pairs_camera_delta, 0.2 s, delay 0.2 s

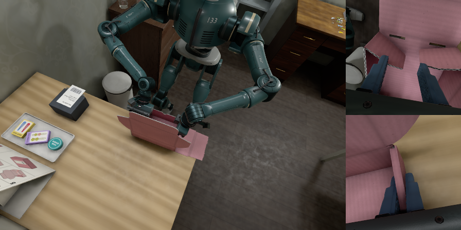R -180 47 870, -31 88 35, -93 -36 8, 9. L 27 66 850, -25 34 91, -41 82 -41, 46. Base. Camera 1632, 12 -49 -86

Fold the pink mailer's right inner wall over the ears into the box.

R: position x=-4 y=+16 z=+26 rotation rx=+0.9 ry=+0.6 rz=+0.9 grip=-9 | L: position x=+2 y=+7 z=+11 rotation rx=+0.0 ry=+0.6 rz=-0.3 grip=+1 | base forward=+0 left=+0 turn_left=+0.0
